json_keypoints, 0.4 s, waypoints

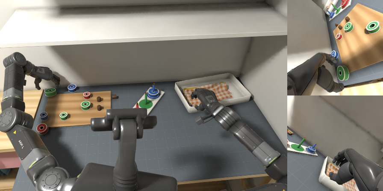R 626 -196 107, 54 30 -79, 69 38 61, 30, tips 15 24 124, 21 69 125, 4 69 125, -13 70 122, -28 72 109. L 639 558 68, 20 20 -96, -51 86 7, 71, tips 15 -4 124, 24 -90 126, 6 -90 125, -10 -40 66, -21 -39 59. Base. Camera -198 -105 855, 73 14 -67, 19 -98 1
{"right": {"points": [562.0, -231.7, 201.6, 608.9, -205.7, 91.4, 643.9, -186.6, 122.3], "thumb": [15.0, 24.1, 124.2], "index": [21.2, 69.5, 125.4], "middle": [3.9, 69.5, 124.9], "ring": [-12.5, 70.2, 122.0], "little": [-27.9, 71.6, 109.4]}, "left": {"points": [614.3, 534.1, 182.7, 615.7, 596.7, 70.7, 662.0, 518.9, 64.6], "thumb": [15.4, -3.9, 124.4], "index": [23.9, -89.6, 125.5], "middle": [6.4, -89.6, 125.4], "ring": [-10.0, -40.4, 65.8], "little": [-21.5, -39.2, 59.4]}, "base": [0.0, 0.0, 0.000]}

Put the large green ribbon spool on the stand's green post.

{"right": {"points": [561.9, -231.7, 201.6, 608.9, -205.6, 91.4, 643.8, -186.6, 122.2], "thumb": [15.0, 24.2, 124.2], "index": [21.3, 70.1, 125.4], "middle": [3.9, 69.5, 124.7], "ring": [-12.6, 70.4, 122.0], "little": [-27.8, 71.6, 109.4]}, "left": {"points": [625.1, 536.5, 150.4, 626.4, 599.3, 38.4, 672.9, 521.2, 32.3], "thumb": [15.4, -4.0, 124.5], "index": [23.9, -89.4, 125.6], "middle": [6.5, -90.1, 125.2], "ring": [-10.0, -40.4, 66.0], "little": [-21.4, -39.2, 59.6]}}
